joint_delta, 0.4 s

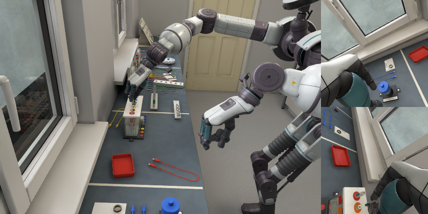R joints 122 11 -109 75 75 -38 15, 881 170 214, 28 -12 -95, 54 84 5, 0, tips 21 43 153, 24 70 155, 9 55 84. L joints 107 105 -77 120 70 -65 42, 525 626 307, 0 1 -100, -93 -38 0, 15, tips 22 -34 153, 23 -83 155, 9 -54 93. Torso joints 472. Base. Camera 644 1279 777, 8 -88 -48, -99 -11 4

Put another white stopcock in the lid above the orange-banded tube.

R495500499500488506507501t502504499i501495499m500500500 L500500499499501501499499t500500500i500500500m500500500 B500500500
